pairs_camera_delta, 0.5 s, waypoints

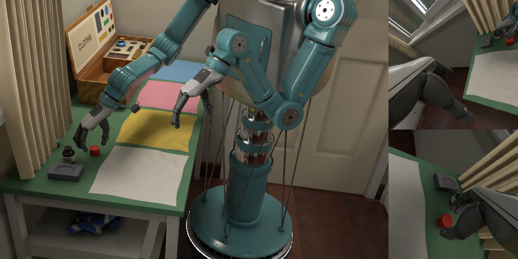R -317 48 1299, -11 82 56, -80 26 -54, 47, tips 15 16 125, 21 78 125, 4 78 125. L -6 -36 1113, -7 85 52, 77 -28 57, 96, tips 15 12 123, 21 -106 124, 4 -106 125. Base. Camera 1493, 7 -85 -52

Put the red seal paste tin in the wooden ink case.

R: position x=-1 y=+13 z=+7 rotation rx=-0.2 ry=-0.2 rz=+0.4 grip=-1 thumb thumb_x=+0 thumb_y=+0 thumb_z=+0 | base forward=+0 left=+0 turn_left=+0.0
